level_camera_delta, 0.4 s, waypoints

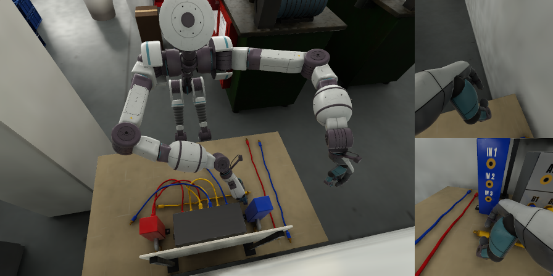R 230 1056 352, 49 87 8, 17 0 -99, 16, tips 24 33 133, 25 84 135, 9 54 93. L 601 868 327, -27 80 -54, -89 -41 -17, 16, tips 24 -33 133, 26 -84 135, 9 -54 93. Base. Camera 1069, 2 83 56, 100 -3 0

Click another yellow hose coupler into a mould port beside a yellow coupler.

R500515500500500500501t500499500i500501499m500500500 L500500500t500501500i500500500m500501499 B500500500
